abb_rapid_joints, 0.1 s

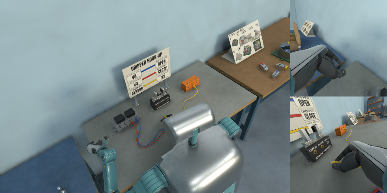R joints 19 10 -41 107 -44 -90 135, 529 -164 36, 81 12 -57, 15 -99 0, 2, tips 17 35 125, 16 58 126, 7 45 63. L joints 19 43 6 133 17 -85 102, 522 373 229, 74 -35 -57, -43 -90 0, 15, tips 15 -26 124, 15 -68 125, 6 -43 74. Torso joints 318. Base. Camera -296 355 1301, 63 -29 -72, -54 -83 -14
T_ROB_R: MoveAbsJ [19.4,9.6,-41.0,106.8,-44.4,-89.7,134.9], vmax, fine, tool0;
T_ROB_R: g_MoveTo 1.8;
T_ROB_R: Set_thumb [16.6,35.0,124.8];
T_ROB_R: Set_index [15.6,58.4,126.3];
T_ROB_R: Set_middle [6.8,45.0,63.3];
T_ROB_L: MoveAbsJ [18.6,42.7,5.5,132.6,17.2,-84.6,102.0], vmax, fine, tool0;
T_ROB_L: g_MoveTo 14.9;
T_ROB_L: Set_thumb [15.5,-25.8,124.0];
T_ROB_L: Set_index [14.9,-68.4,125.2];
T_ROB_L: Set_middle [6.2,-43.1,74.0];
Set_torso [317.9];
Set_base [0.0,0.0,0.0];

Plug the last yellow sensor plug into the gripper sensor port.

T_ROB_R: MoveAbsJ [19.8,8.4,-41.6,102.5,-46.1,-90.2,138.9], vmax, fine, tool0;
T_ROB_R: g_MoveTo 0.0;
T_ROB_R: Set_thumb [17.4,44.5,121.9];
T_ROB_R: Set_index [17.7,47.5,122.7];
T_ROB_R: Set_middle [6.8,45.0,63.6];
T_ROB_L: MoveAbsJ [18.5,42.7,5.5,132.6,17.3,-84.6,102.0], vmax, fine, tool0;
T_ROB_L: g_MoveTo 15.4;
T_ROB_L: Set_thumb [16.1,-26.1,124.0];
T_ROB_L: Set_index [14.7,-67.8,125.1];
T_ROB_L: Set_middle [6.6,-43.1,73.8];
